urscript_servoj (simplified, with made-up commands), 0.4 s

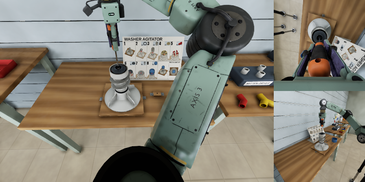R joints 37 121 -73 84 121 -107 129, 698 109 373, 0 0 -100, 95 30 0, 29. Torso joints 601. Base. Head 2 49. Camera 234 2 608, 66 2 -75, 3 -100 0
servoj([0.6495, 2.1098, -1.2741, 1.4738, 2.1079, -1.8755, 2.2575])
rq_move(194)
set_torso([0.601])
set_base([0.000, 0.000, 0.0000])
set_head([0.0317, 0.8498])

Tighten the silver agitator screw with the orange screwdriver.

servoj([0.6265, 2.0620, -1.2214, 1.4648, 2.0566, -1.9293, 1.9655])
rq_move(255)
